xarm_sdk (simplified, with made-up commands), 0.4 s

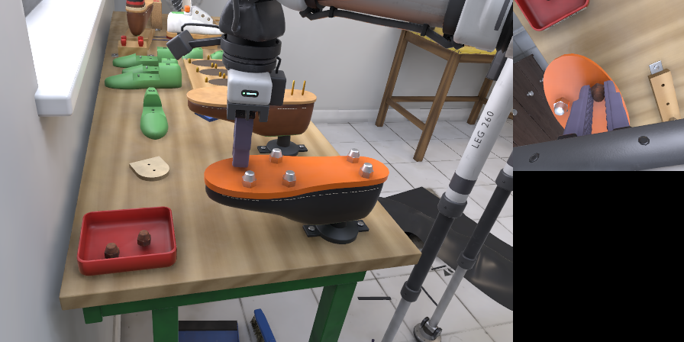R 730 -195 130, 0 0 -100, -52 -86 0, 15. Camera 998 188 395, -52 -67 -53, -82 56 10
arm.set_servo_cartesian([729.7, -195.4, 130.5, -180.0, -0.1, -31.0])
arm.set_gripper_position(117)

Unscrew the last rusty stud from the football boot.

arm.set_servo_cartesian([728.7, -194.8, 130.4, -180.1, -0.1, 23.2])
arm.set_gripper_position(55)
